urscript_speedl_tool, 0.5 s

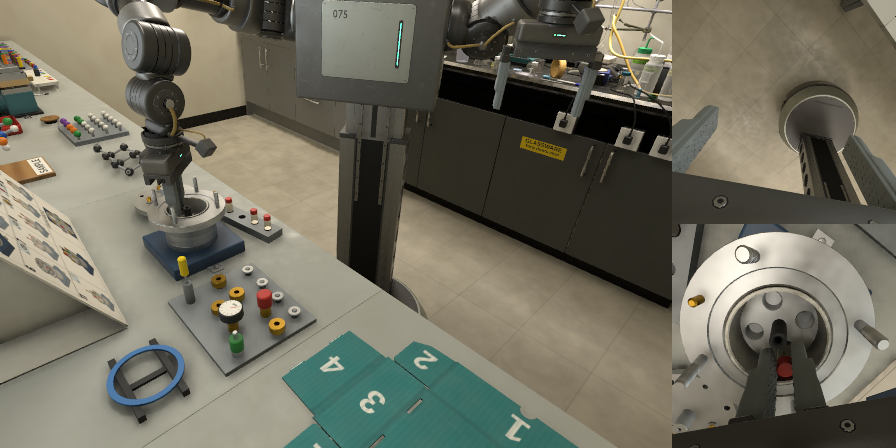R -297 415 708, 0 100 0, -4 0 -100, 14. L 331 193 682, 0 100 0, -97 0 26, 110. Base. Camera 517, 1 53 85, 100 -3 0

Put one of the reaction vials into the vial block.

speedl(in_tool([-0.001, 0.000, 0.012, 0.00, 0.00, 0.00]), a=5) # right
rq_move(229) # right
speedl(in_tool([0.000, 0.000, 0.000, 0.00, 0.00, 0.00]), a=5) # left
rq_move(0) # left
set_base([0.000, 0.000, 0.000])
